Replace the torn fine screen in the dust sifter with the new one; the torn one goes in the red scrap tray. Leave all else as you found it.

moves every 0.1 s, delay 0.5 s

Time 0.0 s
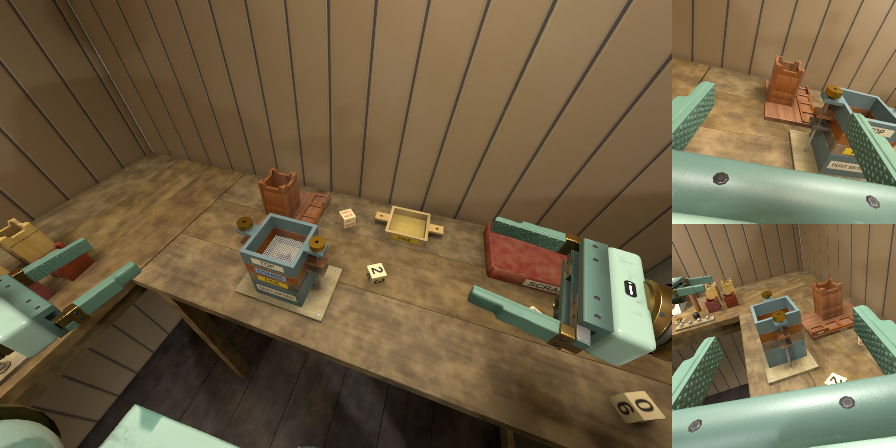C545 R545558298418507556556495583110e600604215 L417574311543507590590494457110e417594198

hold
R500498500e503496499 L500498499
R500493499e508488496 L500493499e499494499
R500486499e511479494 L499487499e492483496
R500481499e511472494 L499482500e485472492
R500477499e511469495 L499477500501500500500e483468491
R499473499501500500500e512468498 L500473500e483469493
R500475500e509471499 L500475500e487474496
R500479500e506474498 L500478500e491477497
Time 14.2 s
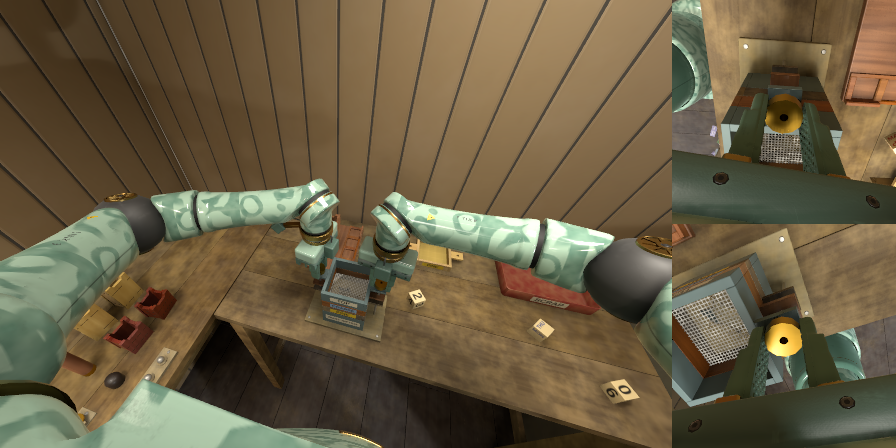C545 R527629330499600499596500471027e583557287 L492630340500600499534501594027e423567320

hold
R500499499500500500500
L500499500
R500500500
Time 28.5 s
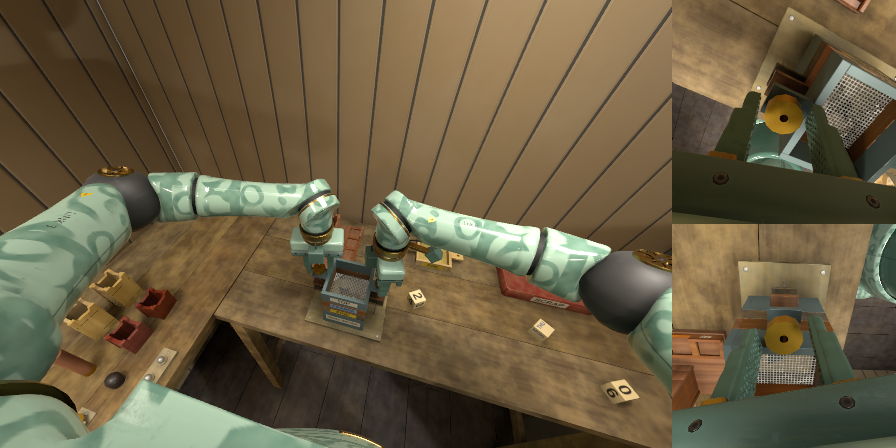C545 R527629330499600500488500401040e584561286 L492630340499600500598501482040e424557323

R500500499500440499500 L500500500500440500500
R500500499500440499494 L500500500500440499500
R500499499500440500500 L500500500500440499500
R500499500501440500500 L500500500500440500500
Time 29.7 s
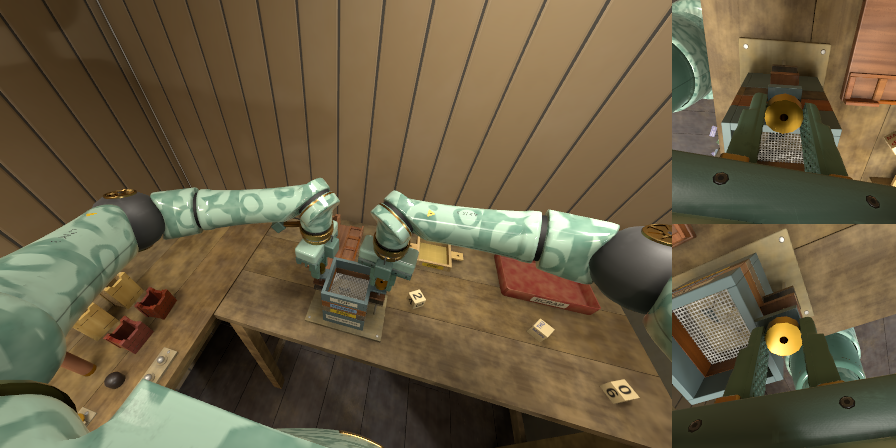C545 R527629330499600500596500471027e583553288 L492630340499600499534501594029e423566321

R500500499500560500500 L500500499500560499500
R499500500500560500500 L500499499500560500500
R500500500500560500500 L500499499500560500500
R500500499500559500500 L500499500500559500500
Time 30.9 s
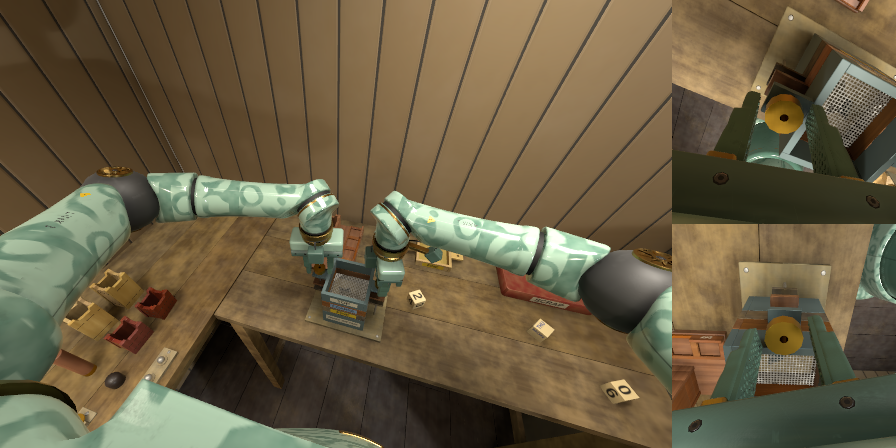C545 R527629330500600500476500403040e584562286 L492630340500600499596500472040e424556324

R500499499500440500500 L500500500500440500500
R500499499500440500495 L500500500500440500493
R500499499501441500500 L500500500500440500504
R500499500501441500500 L500500500501440500500
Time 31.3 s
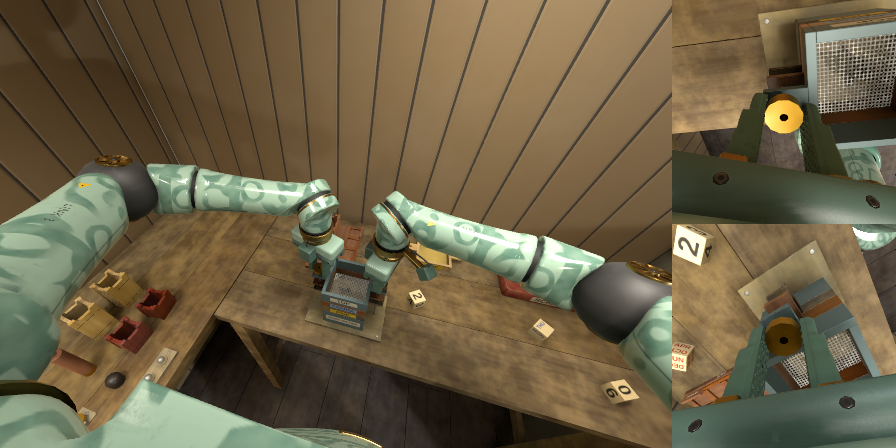C545 R527629330500600500451500413028e583565285 L492630340499600500584500446029e424554324

R500499500500440499500 L500500500501440500500
R500499500501440499500 L500500500500440500500
R500499500501440500500e500492502 L500500500500440499500
R500499500500440500500 L500500500501441500500
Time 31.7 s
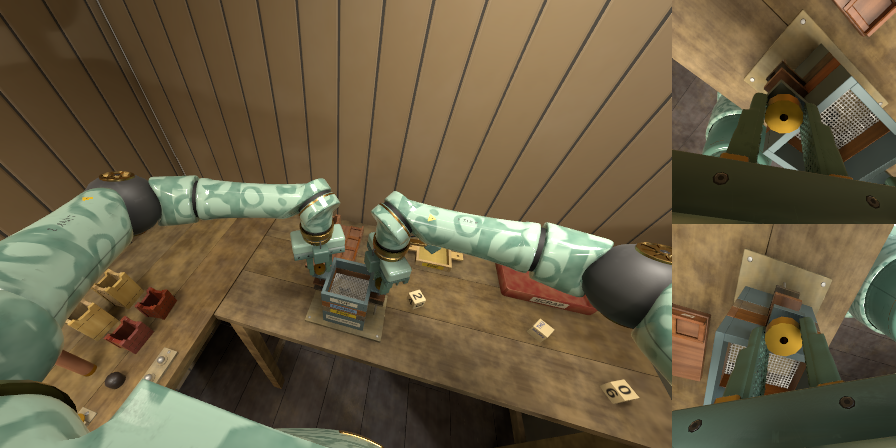C545 R527629330499600500537500407027e584559287 L492630340499600499595501531029e424559323

R500499500500445500500 L500501500501445500500
R500499500501466500500 L500501500501465500500
R500499500501488500500
R500499500500498500500 L500501500500498500500
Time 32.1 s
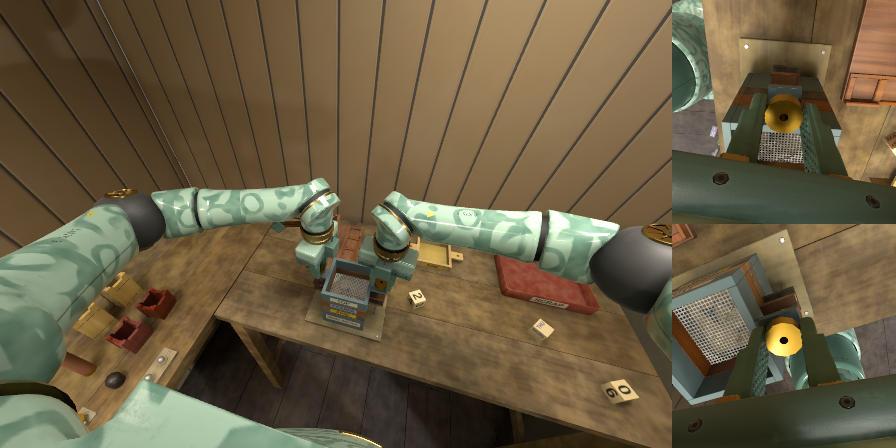C545 R528629330500600500596500471027e583553288 L492630340499600499534501594029e423565321

hold
hold
R499499500500525500513 L500501500500526500511
R499499500500550500500 L500501500500551500500
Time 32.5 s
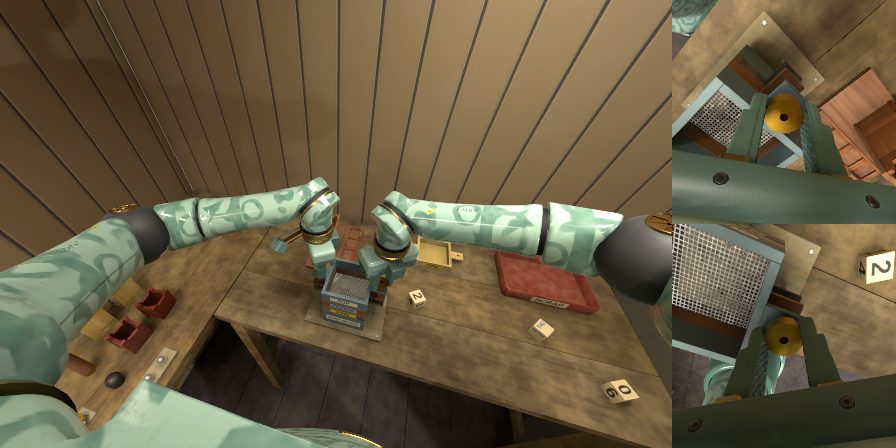C545 R528629330499600500594500534027e583550289 L492630340499600499471501596029e423571318

R500500499500559500500 L500500500500560500500
R501500499500559500500 L500499499500560500500
R500500499500560500500 L500499499500560500500
R500499500500560500500 L500499499499559500500
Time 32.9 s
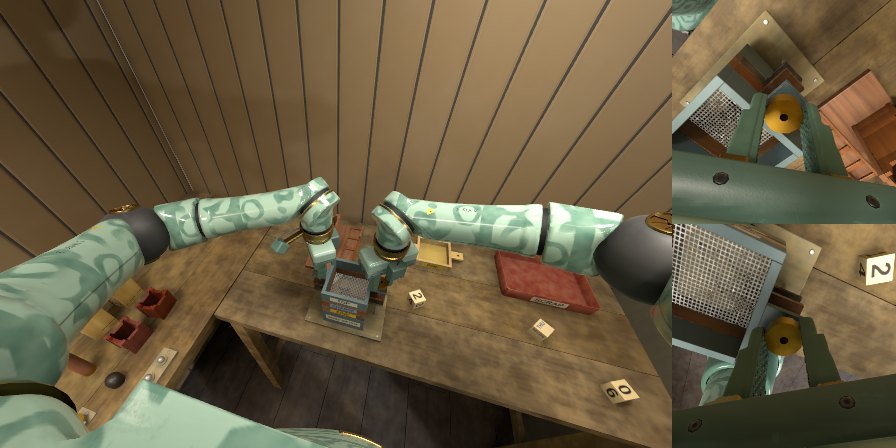C545 R528629330500600500595500530030e583550289 L492630340499600499474501597029e424571318

R500500500500559500500 L500499500499559500500
R500500499500559500500 L500499500500559500500
R500500499500559501500 L500499499500559500500
R500500499500559501500 L500499499500559500500
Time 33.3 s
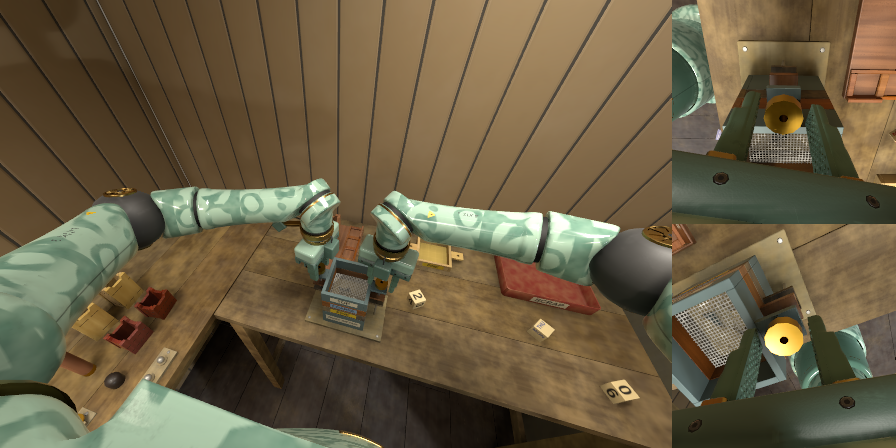C545 R528629330500600500584500446040e583554288 L492630340499600500559501581040e423565321

R500500500500560500500 L500499499500559500500
R499499500500552500483 L500499500499552500483
R499499499500510500500 L500499500500510500500
R500500499500465500500 L500500500500465500500
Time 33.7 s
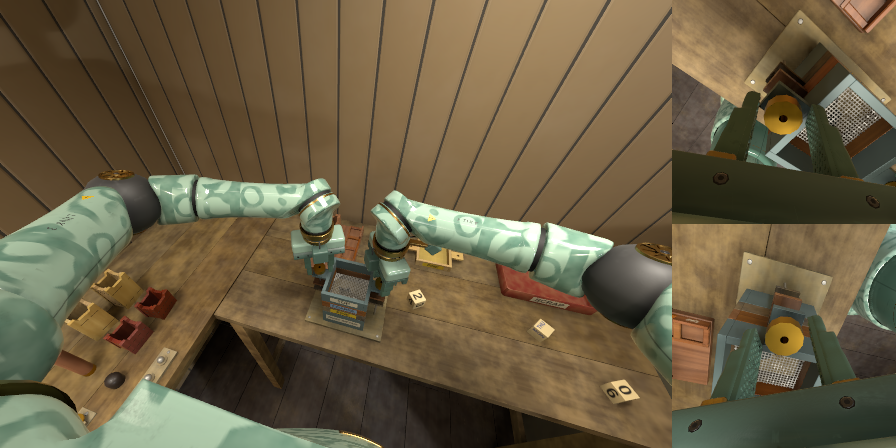C545 R527628330500600500510500401040e584559287 L492630340499600500600501505040e424559323

R500500499500444500500 L500500499500444500500
R500500499500440499500 L500500499500440500500
R500500499500440499494 L500500499500440500493
R500500500500440500500 L500500499500440500504
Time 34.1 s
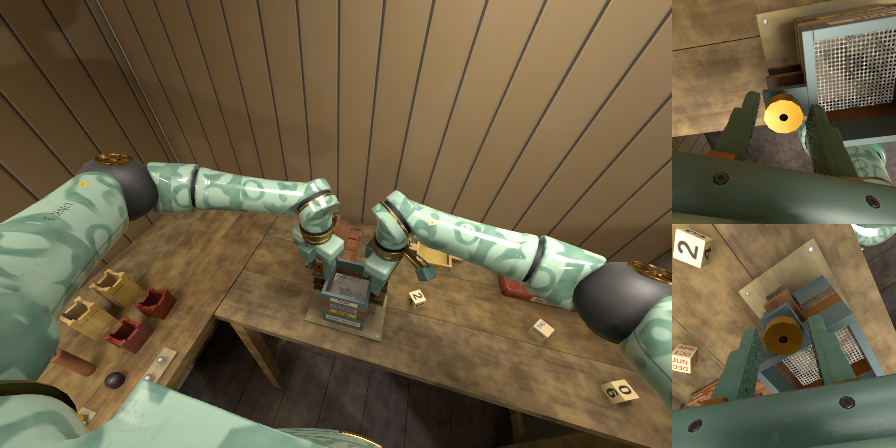C545 R527628330499600500443500418029e584564285 L492630340499600499580500439029e425553324

R500499500501440500500 L500500499501441500500
R501499500501440500500 L500500499501441500500
R500499500501440500500 L500500499500440499500
R500499500501440500500 L500500499500440499500
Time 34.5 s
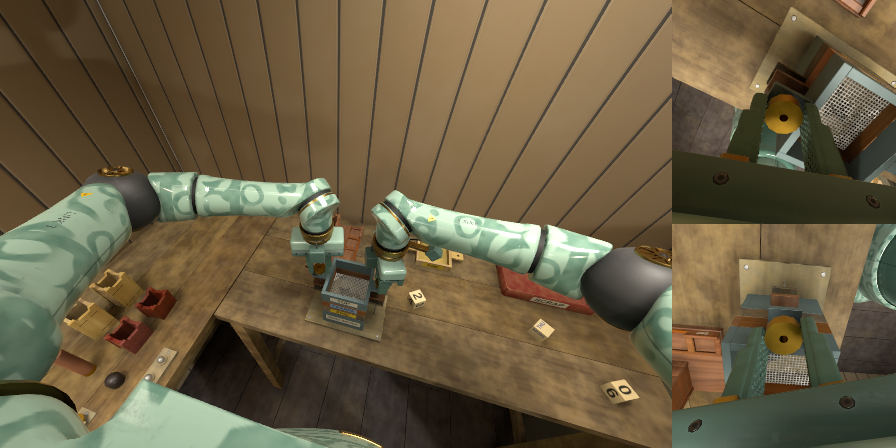C545 R527628330500600500515500401029e584560286 L492630340499600499599501510029e424557323

R500499501501441500500 L500500499500441500500
R500499501501449500513 L500500499500448500511
R500499501501490500500e500503500 L500500499500489500500
R500499500500534500500 L500500500500535500500
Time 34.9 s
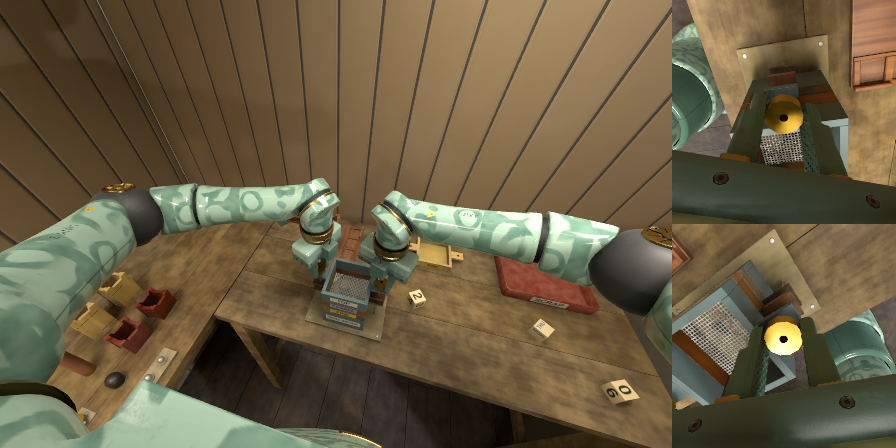C545 R527629330499600500587500450027e583554288 L492630340499600499554501584029e423563321

R500500499500556500500 L501500500500556500500
R500500499500560500500 L501499500500560500500
R500500499500560500500 L500499500500560500500
R500500500500560500500 L499499500500560500500
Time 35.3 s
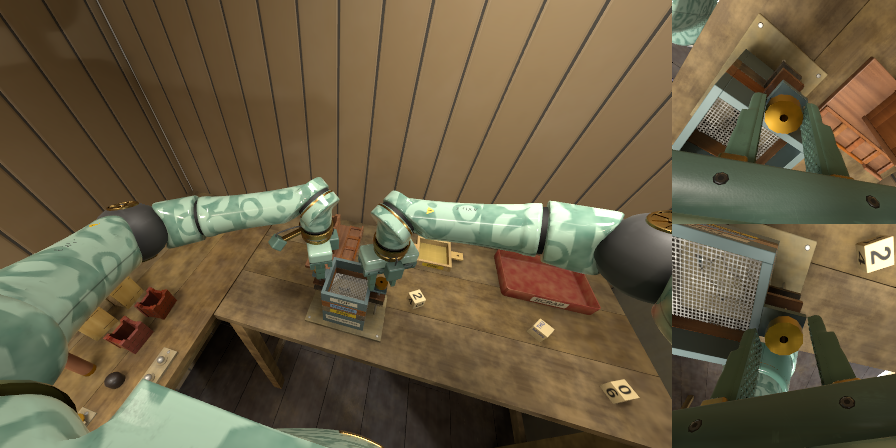C545 R527628330500600500597500523040e583549289 L492630340499600499482501598040e423570319

R499500500500560500500 L500499499500559500500
R499500499500559500500 L500499499499559500500
R500499499500559500500 L500500499499560500500
R500500499500559500500 L500500500500559500500
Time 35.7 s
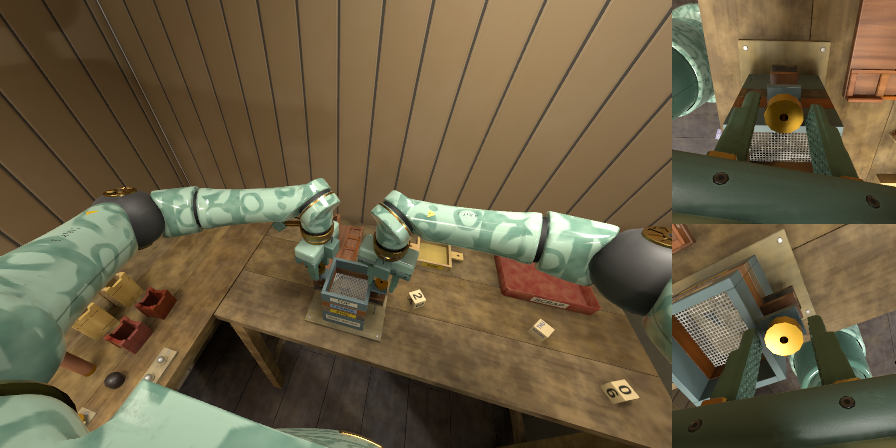C545 R527628330500600500584500446040e583554288 L492630340499600499559501581040e423565321

R500500500500560500500 L500499500500559500500
R500500500500552500483 L500499499500552500483
R500500499500510500500 L500499499500510500500
R500499499500465500500 L500499500500465500500
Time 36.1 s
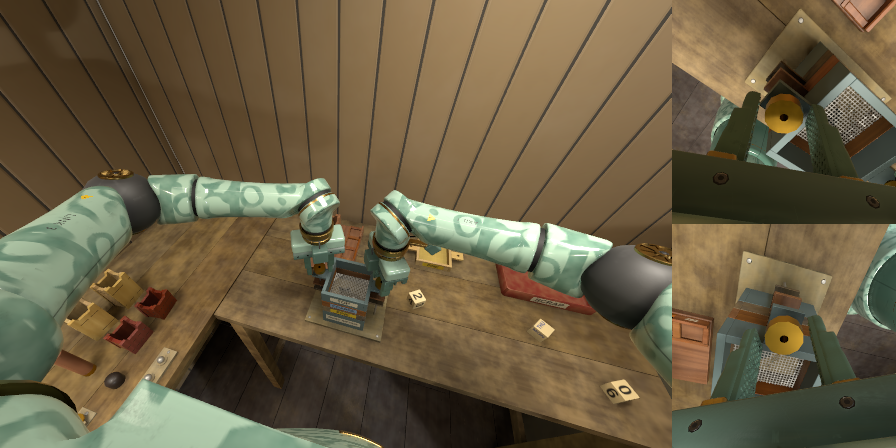C545 R527628330500600500510500401040e584559287 L492630340499600499600501505040e424558323

R500499499500444500500 L500499500500444500500
R500499499501440500500 L500499500500440500494
R500499499501440500495 L500499500500440500500
R500499499500440499500 L500499500501440500500
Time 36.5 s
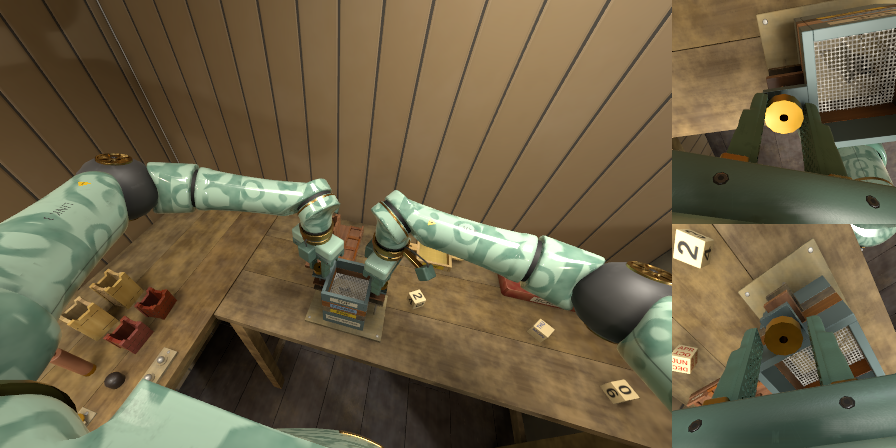C545 R527628330500600500439500421027e583565285 L492630340499600500576500435029e425553324

R500499500500441499500 L500500500501440500500
R500499500501440500500 L500500499500440500500
R500499500501440500500 L500500499500441499500
R500499500501440499500 L500500499501440500500
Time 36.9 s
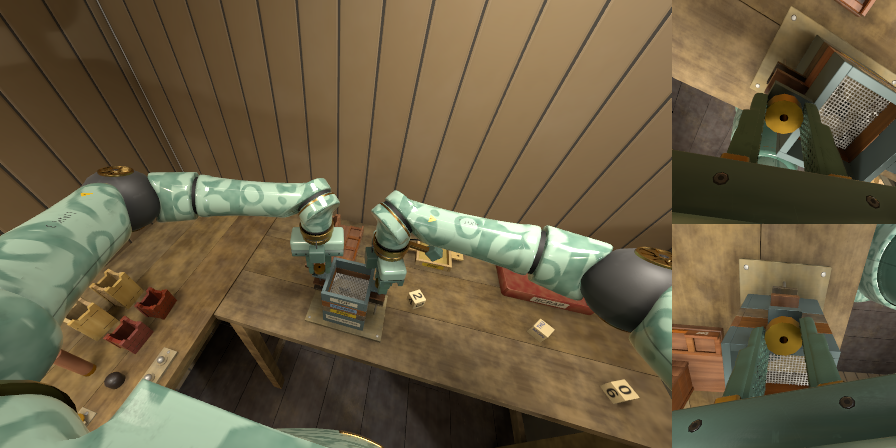C545 R527628330499600500515500401028e584560286 L492630340499600499600501510029e424557323

R500499500501440500500 L500500499501440500500
R500499500501444500500 L500500499500444500500
R500499500501465500500 L500500499500465500500
R500499500500488500500
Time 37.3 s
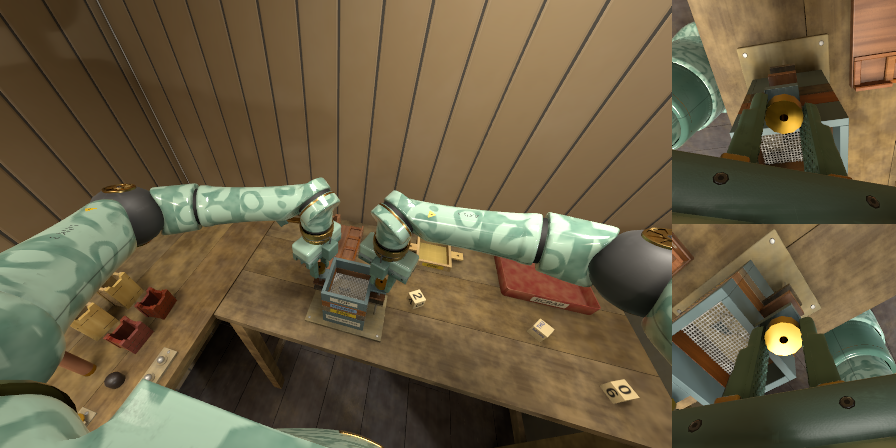C545 R527628330499600500587501450027e583554288 L492630340499600499554501584029e423563321

hold
L500500499500500500500
hold
R499499500500504500513 L500500499500504500512
